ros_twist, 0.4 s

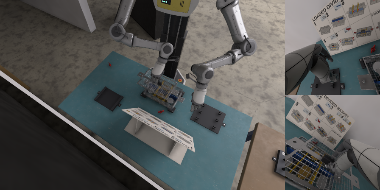R 519 63 975, 6 -2 -100, 98 -17 6, 1, tips 16 37 134, 17 61 136, 7 49 68, -11 47 60. L 605 333 968, 0 1 -100, -98 -21 0, 31, tips 13 -18 134, 16 -84 136, 7 -47 80, -11 -44 71. Base. Camera 1093 223 1843, -44 -22 -87, -39 92 -3

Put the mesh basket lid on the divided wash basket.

right_twist: {linear: {x: 0.004, y: 0.046, z: -0.016}, angular: {x: 0.00, y: 0.00, z: 0.00}}
right_gripper: {position: 0.000}
right_thumb: {thumb_x: 0.000, thumb_y: 0.000, thumb_z: 0.000}
right_index: {index_x: 0.000, index_y: 0.000, index_z: 0.000}
right_middle: {middle_x: 0.000, middle_y: 0.000, middle_z: 0.000}
right_ring: {ring_x: 0.000, ring_y: 0.000, ring_z: 0.000}
left_twist: {linear: {x: 0.008, y: 0.032, z: 0.007}, angular: {x: -0.01, y: -0.01, z: -0.08}}
left_gripper: {position: 0.030}
left_thumb: {thumb_x: 0.000, thumb_y: 0.000, thumb_z: 0.000}
left_index: {index_x: 0.000, index_y: 0.000, index_z: 0.000}
left_middle: {middle_x: 0.000, middle_y: 0.000, middle_z: 0.000}
left_ring: {ring_x: 0.000, ring_y: 0.000, ring_z: 0.000}
cmd_vel: {linear: {x: 0.000, y: 0.000}, angular: {z: 0.000}}
